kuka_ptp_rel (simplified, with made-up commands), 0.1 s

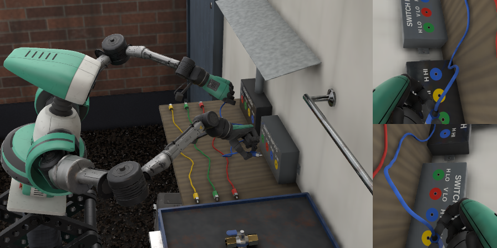R joints 127 50 -98 95 69 -53 -15, 698 -210 1011, 56 -43 -71, 59 81 -2, 4, tips 17 33 106, 18 59 107, 6 45 63, -10 43 55, -22 42 50. L joints 134 41 -108 94 69 -51 -4, 698 152 1012, 56 43 -71, -60 80 1, 4, tips 18 -33 106, 18 -59 107, 6 -45 62, -10 -43 56, -22 -42 51. Torso joints 140. Base. Camera 252 -1611 2020, 14 84 -52, 99 -16 -1

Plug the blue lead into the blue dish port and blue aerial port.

R: PTP_REL {A1 -1.78, A2 -0.32, A3 2.06, A4 -2.63, A5 7.64, A6 1.55, A7 -11.03}
R: GRIP(0.0)
L: PTP_REL {A1 -1.95, A2 -0.81, A3 2.16, A4 -2.73, A5 7.00, A6 2.22, A7 -10.58}
L: GRIP(0.0)
L: SET_index({index_x 0.1, index_y 1.0, index_z 0.4})
